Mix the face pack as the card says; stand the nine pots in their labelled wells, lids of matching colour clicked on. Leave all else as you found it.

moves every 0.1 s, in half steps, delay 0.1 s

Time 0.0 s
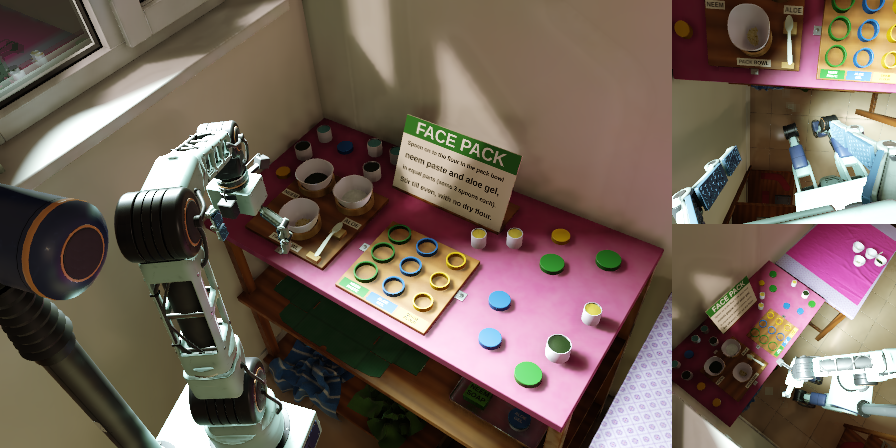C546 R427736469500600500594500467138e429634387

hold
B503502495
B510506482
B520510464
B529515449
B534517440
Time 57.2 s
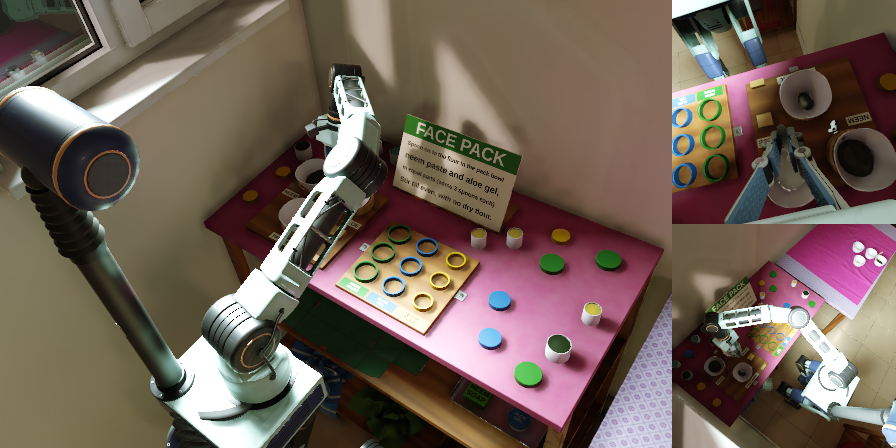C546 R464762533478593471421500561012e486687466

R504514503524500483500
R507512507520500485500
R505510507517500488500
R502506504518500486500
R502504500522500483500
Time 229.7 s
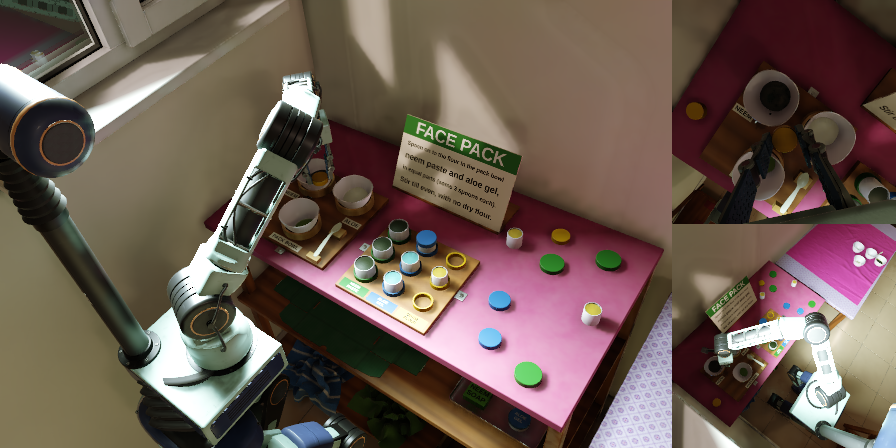C546 R456761546498599510598500520041e462658457

R574500418498512500500
R574500418500510500500
R576500418500510500500
R574500418498512500500
R576502416498512500500e505494443
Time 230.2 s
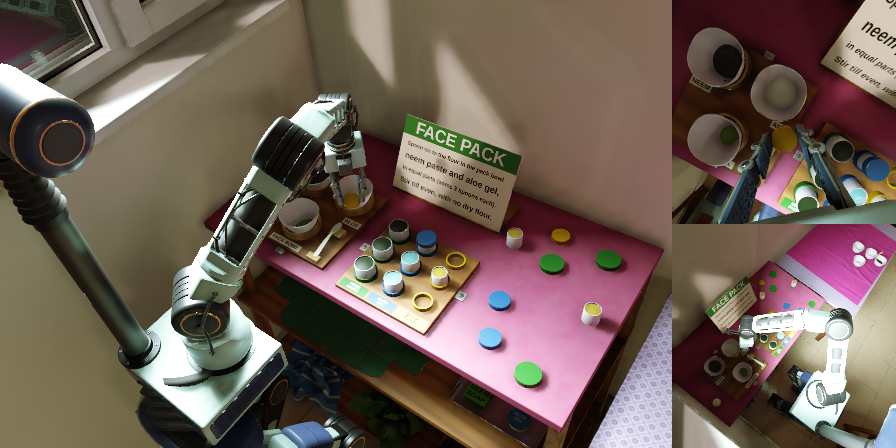C546 R477761524499599511599500510041e463653438

R576502418498512500500e505498443
R574500418498512500500e503500447
R574500418498512498500e501502449
R576500418500512498500
R576500418500512500500
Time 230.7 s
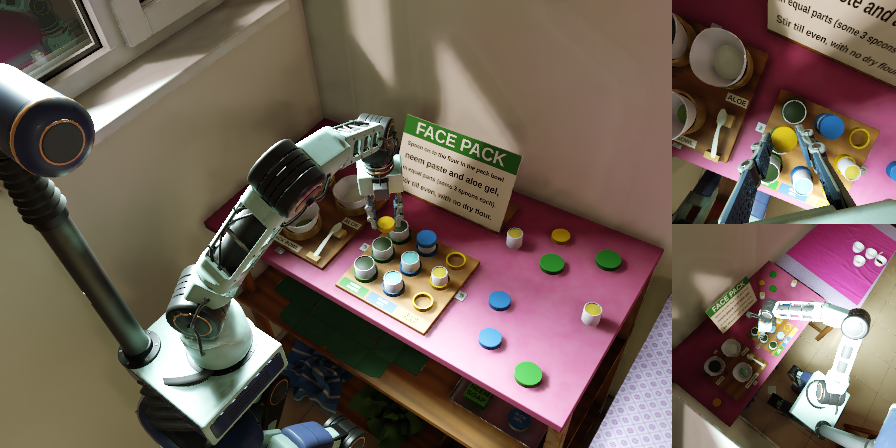C546 R497761501500599511600500499041e464652422

R574500418498510500500
R574502418498510500500
R573510422498512498500
R563520429500510498500e518520467
R539530457500506498500e519522477
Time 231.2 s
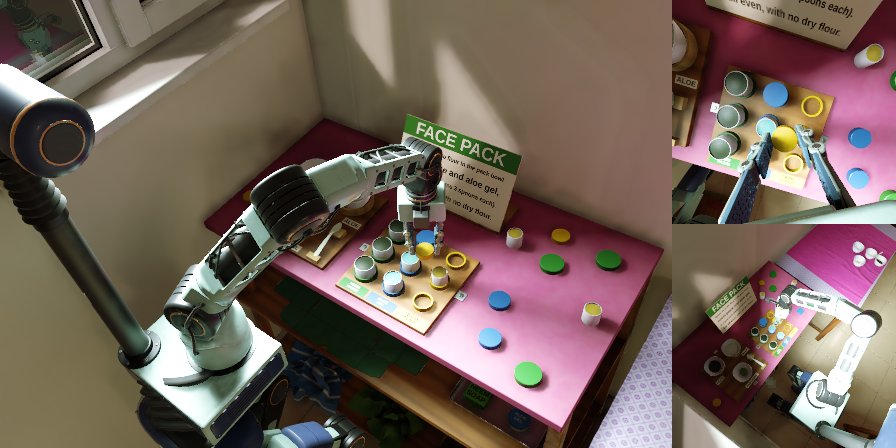C546 R518762479501599510599501488041e466654411

R518534482
R504524498
hold
hold
hold
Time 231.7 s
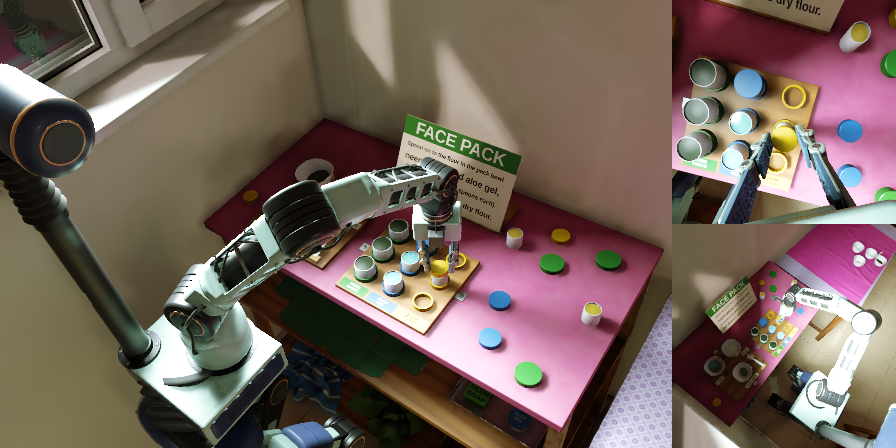C546 R524768473502599510599500486040e469658408

R499506504
R497512506
R499518504
R500520502
R500520502
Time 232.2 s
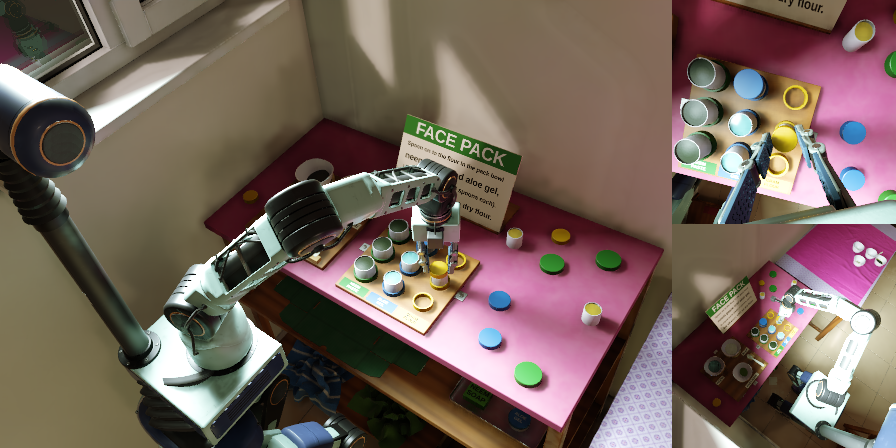C546 R523770474502599510599500486041e470659409

R500520500
R498522500
R498528500
R498528500
hold
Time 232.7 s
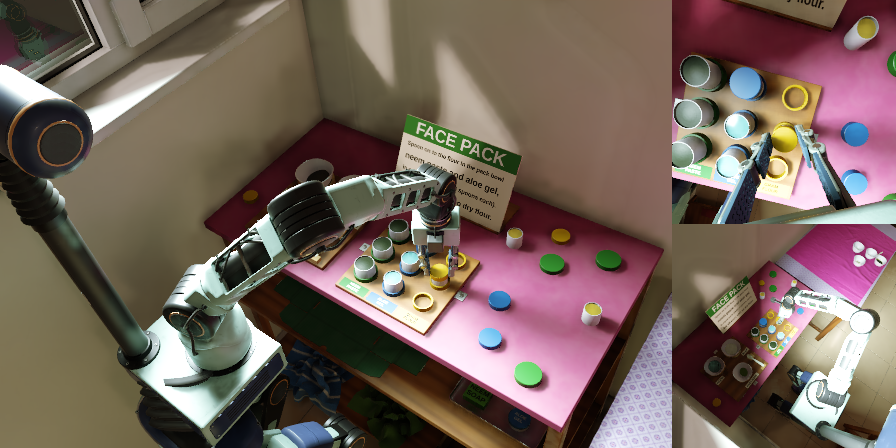C546 R523773474503599510599499485041e471660409

hold
hold
R498512502
R498504502500500502510
R498502502
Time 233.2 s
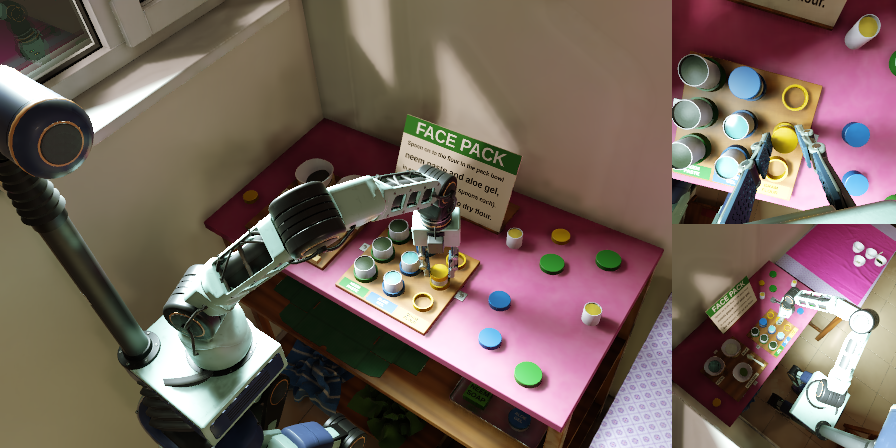C546 R523773474502599510599499486041e471660409

hold
hold
R500498500
R500488500
R500474498
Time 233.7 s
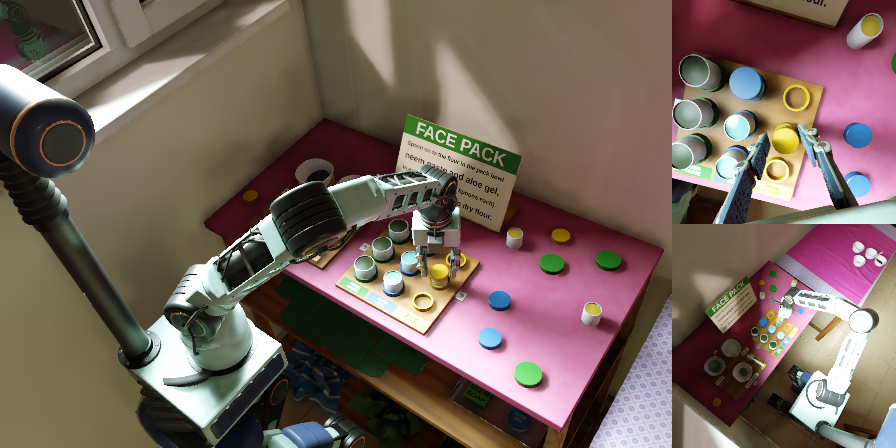C546 R523773474502599510599500486051e471660409

R500454498
R500444500
R500450502
R500468500
R500484500e499498494
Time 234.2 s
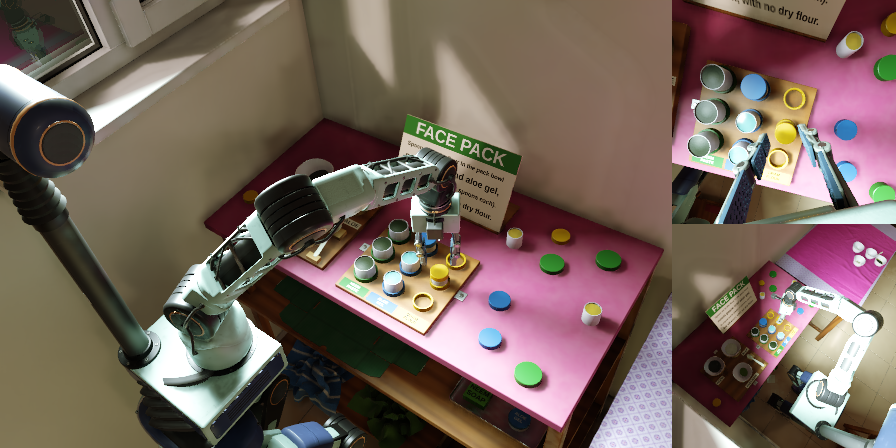C546 R523762474502599510599500486051e466656409

hold
hold
hold
hold
B500497500
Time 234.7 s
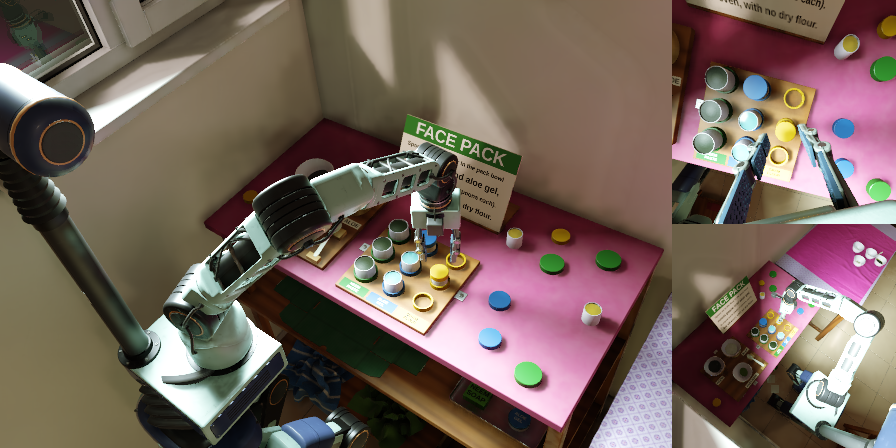C546 R523760474502599510599500486051e466655408

B500493500
B500489500
B500485500
B500480500
B500476500
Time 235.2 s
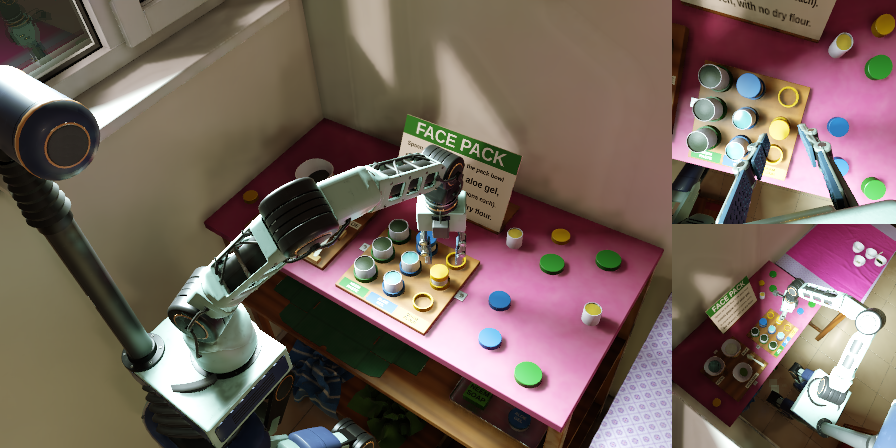C546 R527760471502599510599500486051e470655405

B500473500
B500470501
B500467501
B500465500
B501465500
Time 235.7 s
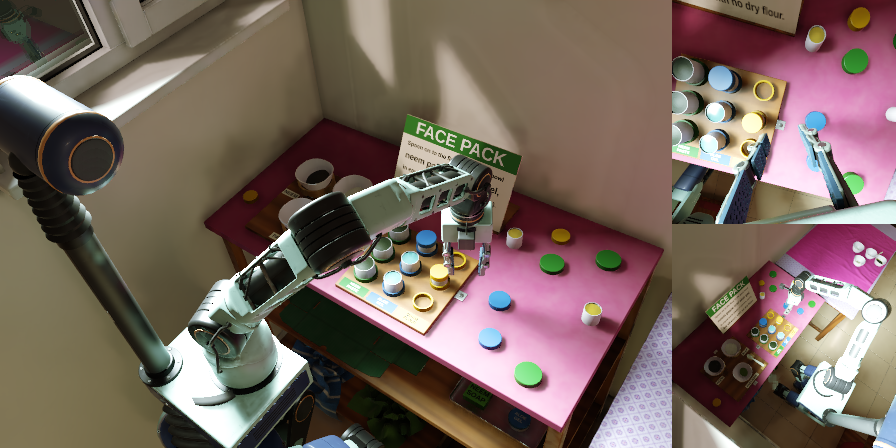C546 R539760462502599510599500486051e482655396

B501463500
B500463501
B500463501
B500463500
B500464500
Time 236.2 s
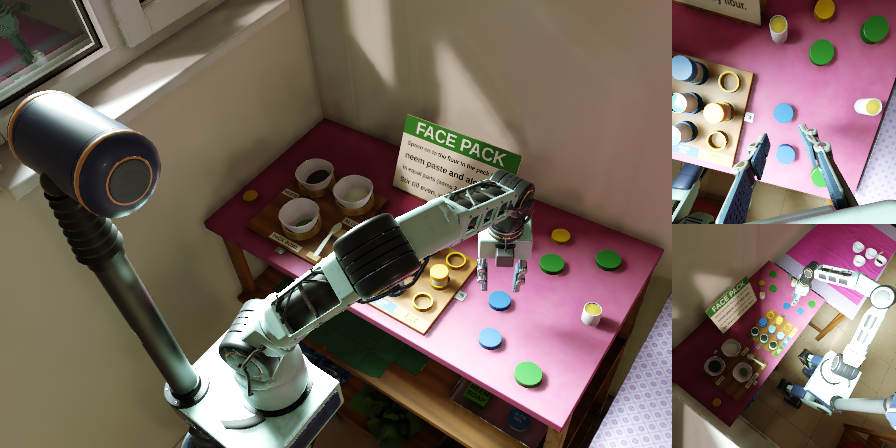C546 R554760450502599510599500486051e498655384

B500467500
B500469500
B500472500
B500475501
B500479501
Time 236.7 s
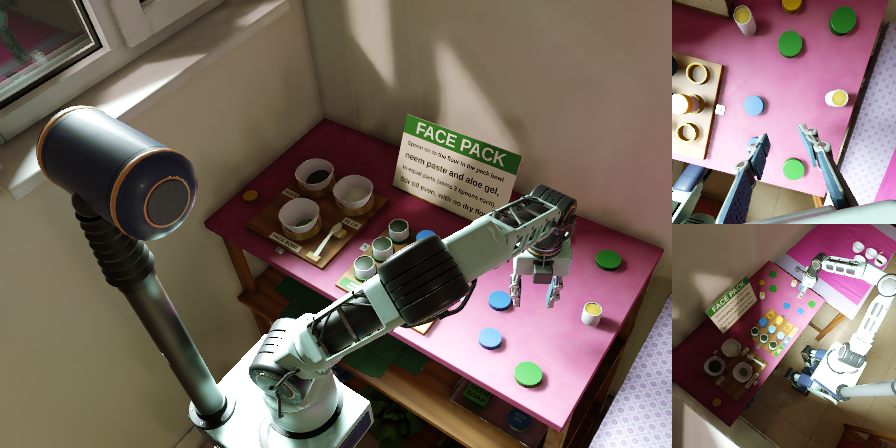C546 R567760440502599510599500486051e512655373

B500484500
B500488500
B500492500
hold
hold
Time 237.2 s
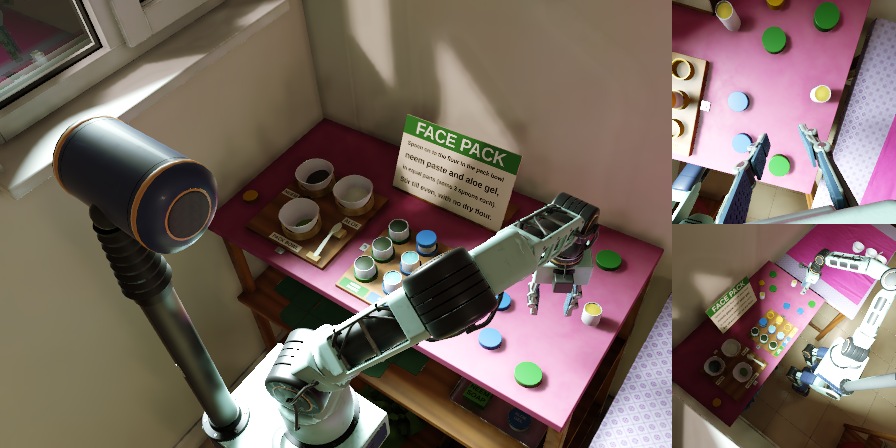C546 R575760434502599510599500486051e518655368

hold
R500486500
R501470504500500500505
R498462531498502500500
R494466561498504500500
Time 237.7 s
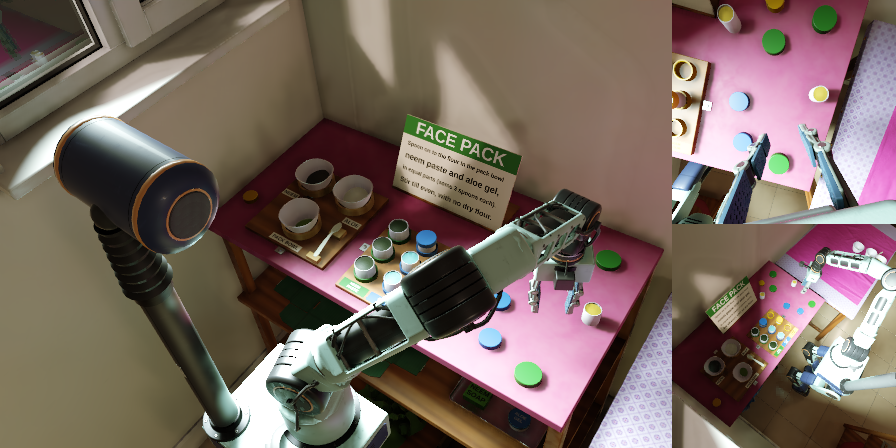C546 R575757434502599510599500486051e517654368

R493478588496506501500
R493492600496508501500
R493500604496508501500
R493500604496508501500
R491500604496508501500e528534577
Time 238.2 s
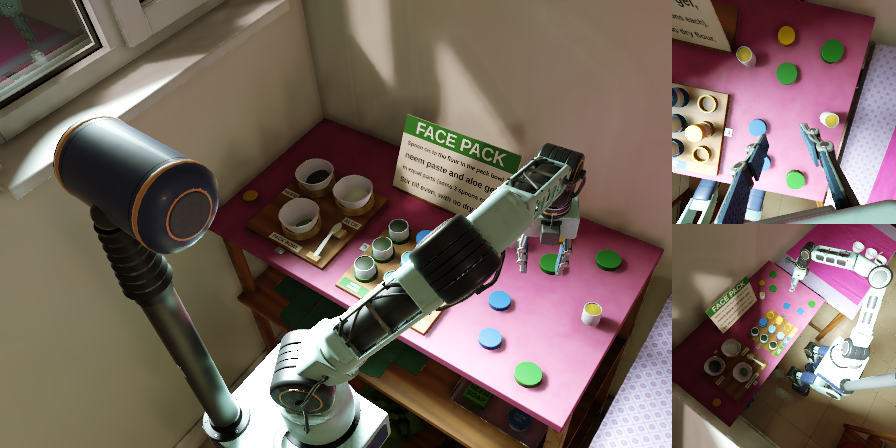C546 R573752457501600506598500480056e522657384

R491500602496508501500e524538578
R493500604498508500500
R493500604498508500500
R493508600496508501500
R492524592496506499500
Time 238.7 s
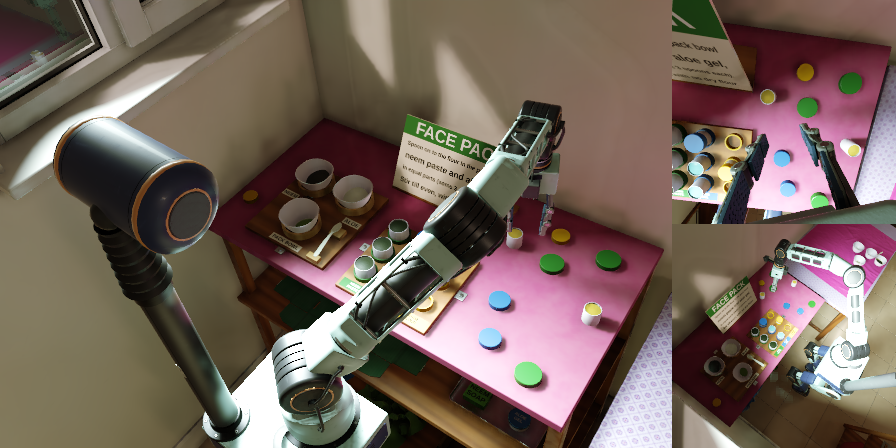C546 R571752485500600502596501473056e528668408

R495552567498504498500
R499572536
R502566512
R500544502
R500518500
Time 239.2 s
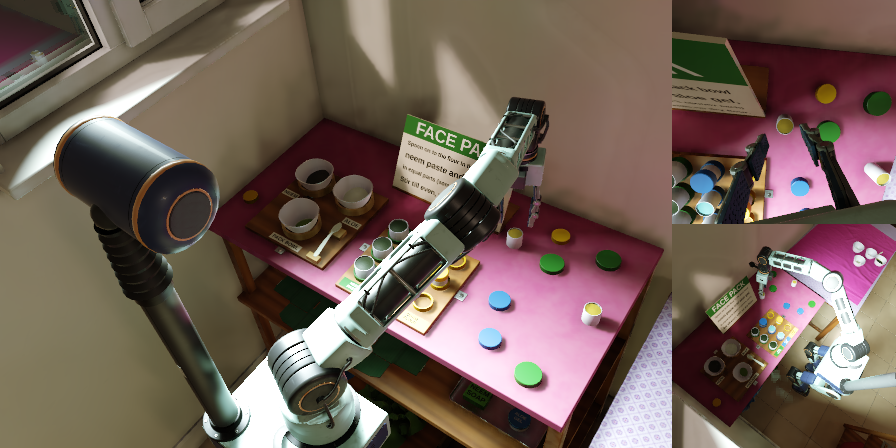C546 R569766500500600499595500470056e529680423

R502506500
hold
hold
R500508500
R500520500e508510497
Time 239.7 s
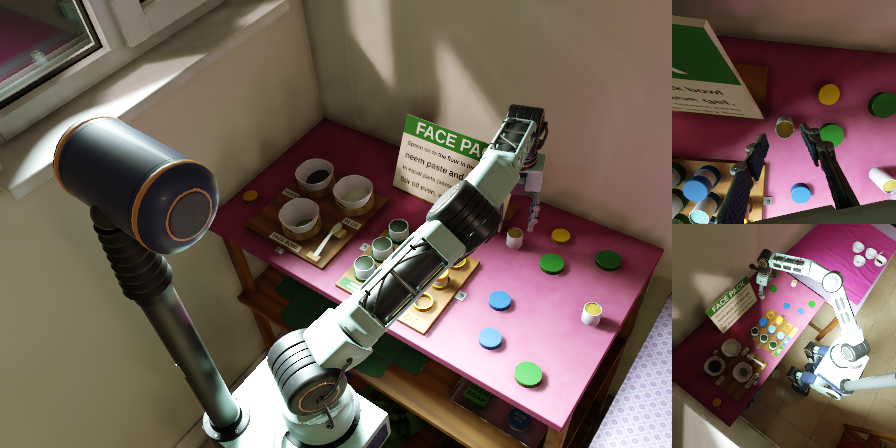C546 R569768500500600500595500470056e530680423

R500530498e512514496
R502534498
R502530500
R500524500
R498514500
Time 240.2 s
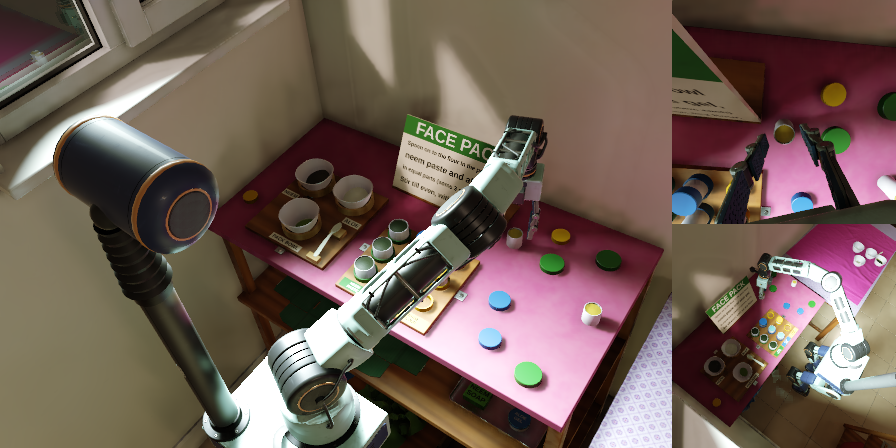C546 R570776500500600500595500470056e532684423

hold
R500500500
R500500500500500500475
hold
hold
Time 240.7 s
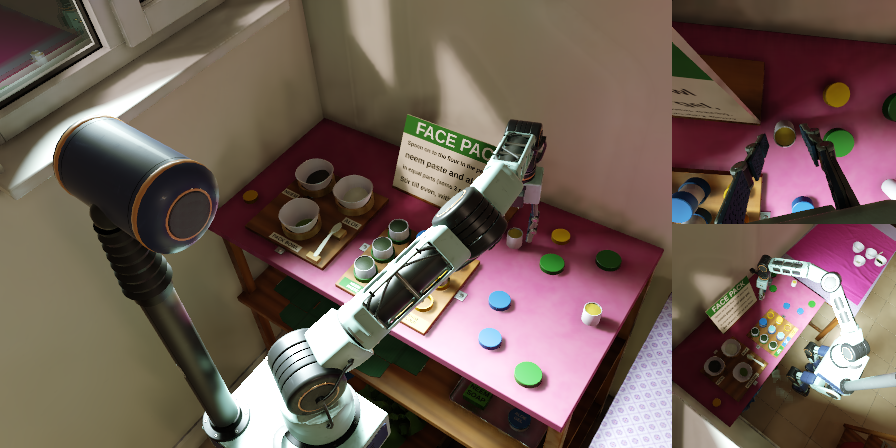C546 R569777500500600500595500470055e532684423

hold
hold
hold
R500498500500500500495
R500488500
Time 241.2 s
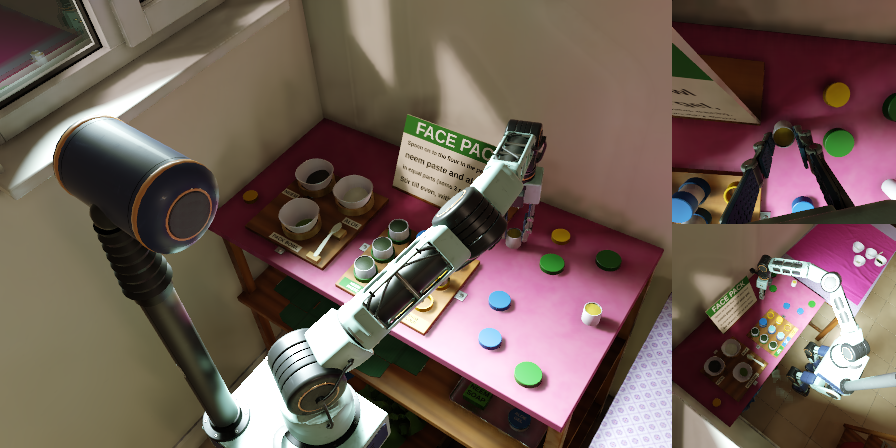C546 R569777500500600500595500470034e532684423

R498472498500502500500
R481456492500508500500
R460446487500514500500
R439460478500520500500
R421482470500526500500
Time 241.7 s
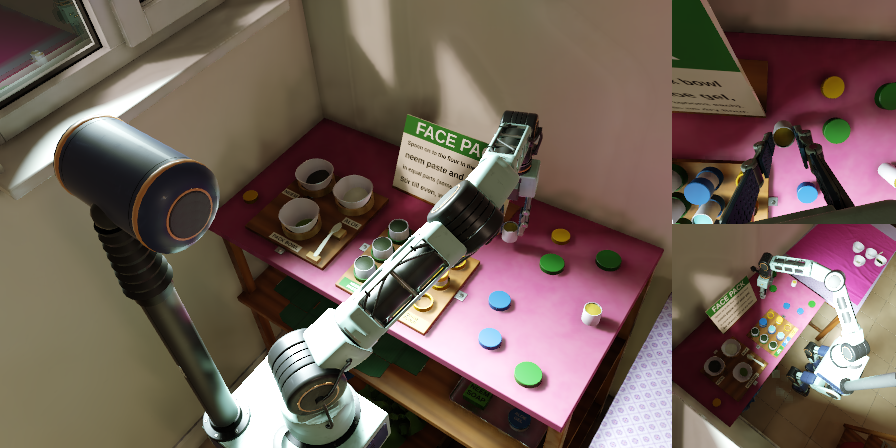C546 R565769498500600500593500464034e529677420

R415498469500526502500e470444468
R411502467500526502500e468450472
R417508468498522502500e469458478
R422510474498518502500
R445508483500512502500
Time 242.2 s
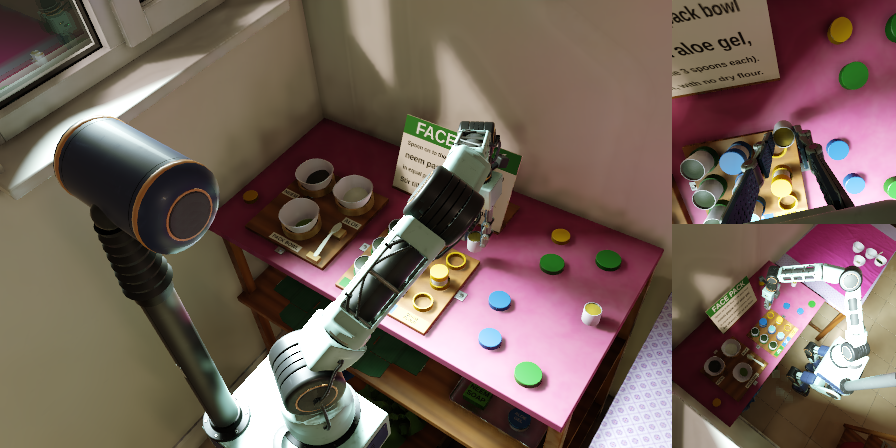C546 R543767490501600500583500444034e520661412

R466504488500508502500
R483502494
hold
hold
hold
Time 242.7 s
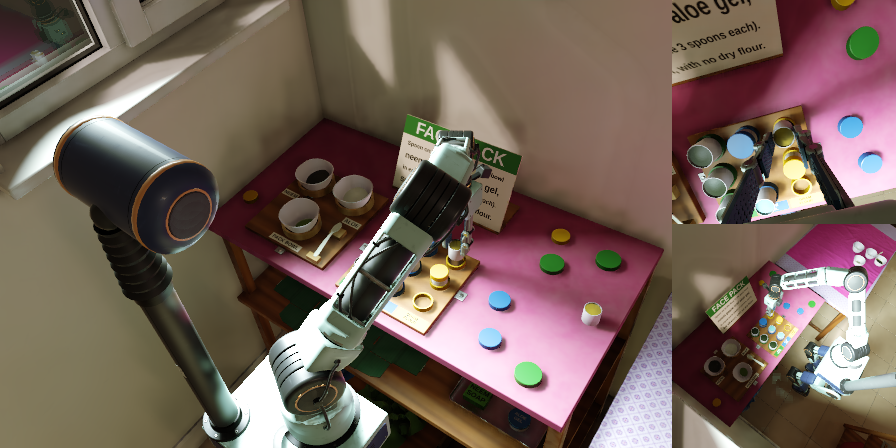C546 R534769487500600500579500438034e516657411

R498506496
R495512495
R497516494
R499520496
R500520500
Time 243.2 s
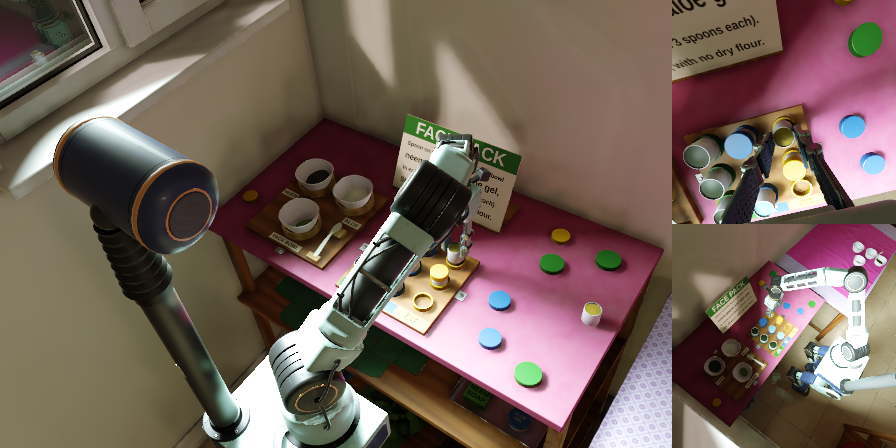C546 R533771486500600500579500438034e516657411

R498518500500500500510
R500512500
R500504500
hold
R500496500
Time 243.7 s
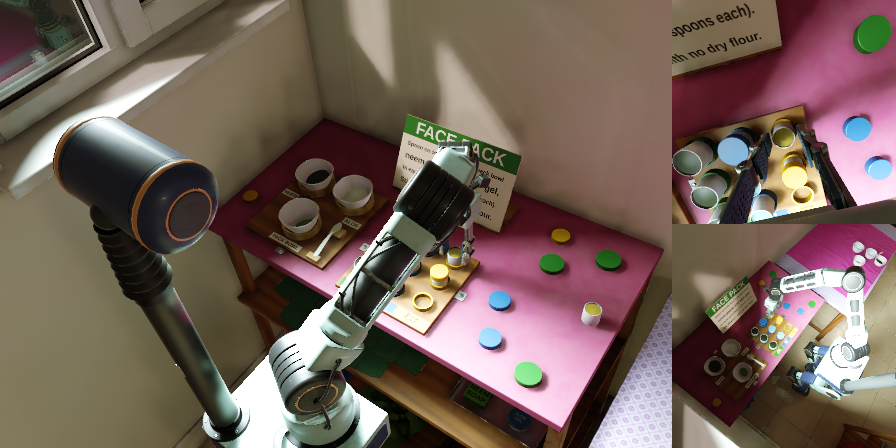C546 R533775486500600500579500438045e517659412

R500484500
R502466500
R511440493e487480476
R524424483500500500511e487476465
R550434465e495482460
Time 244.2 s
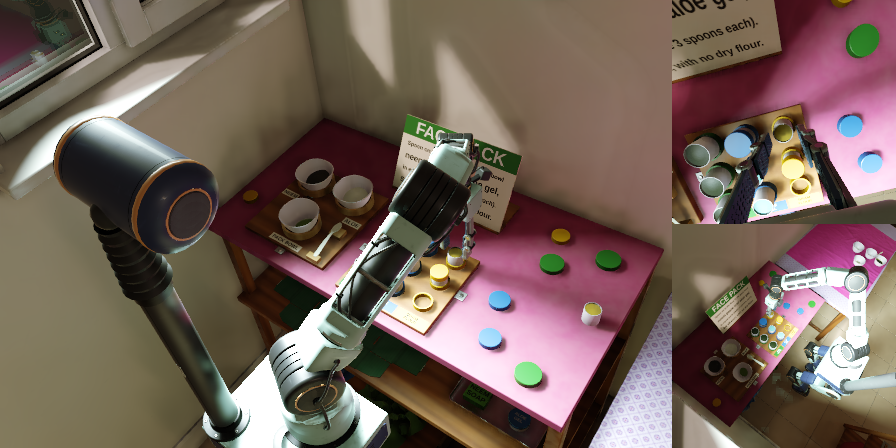C546 R534767486500600500579500438045e515656409

R570456453e505492461
R586480444e515504464
R587494442e522510467
R589502442e526514470
R589500442e527516472
